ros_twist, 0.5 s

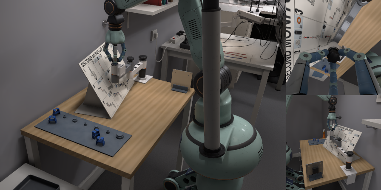R 449 -67 1027, 0 -1 -100, -100 -5 0, 29, tips 0 -23 146, 20 12 146, -19 11 146. Base. Camera -214 1012 1529, 37 -79 -48, -89 -45 5

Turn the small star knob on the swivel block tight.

twist: {linear: {x: 0.000, y: 0.000, z: 0.000}, angular: {x: 0.00, y: 0.00, z: -0.06}}
gripper: {position: 0.039}
thumb: {thumb_x: 0.000, thumb_y: -0.038, thumb_z: 0.014}
index: {index_x: 0.045, index_y: 0.024, index_z: 0.020}
middle: {middle_x: -0.039, middle_y: 0.024, middle_z: 0.020}
cmd_vel: {linear: {x: 0.000, y: 0.000}, angular: {z: 0.000}}
